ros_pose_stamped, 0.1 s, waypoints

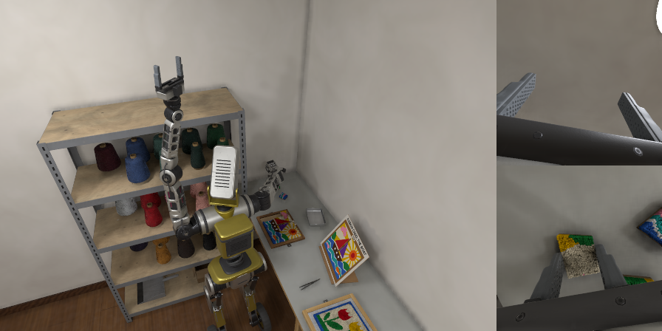R 494 -589 26, -5 -22 -97, -98 21 0, 42. L 111 142 1155, -8 -5 100, -58 81 -1, 110. Base. Camera -1026 360 1473, 74 -35 -58, -44 -90 -3
right_pose: {position: {x: 0.4939, y: -0.5892, z: 0.0259}, orientation: {x: 0.625, y: -0.772, z: 0.073, w: 0.089}}
right_gripper: {position: 0.0419}
left_pose: {position: {x: 0.1111, y: 0.1418, z: 1.1548}, orientation: {x: 0.009, y: -0.047, z: 0.304, w: 0.951}}
left_gripper: {position: 0.1100}
base: {forward: 0.0000, left: 0.0000, turn_left: 0.000}

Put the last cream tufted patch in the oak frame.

right_pose: {position: {x: 0.4938, y: -0.5892, z: 0.0464}, orientation: {x: 0.625, y: -0.772, z: 0.070, w: 0.087}}
right_gripper: {position: 0.0371}
left_pose: {position: {x: 0.1108, y: 0.1422, z: 1.1548}, orientation: {x: 0.009, y: -0.048, z: 0.304, w: 0.951}}
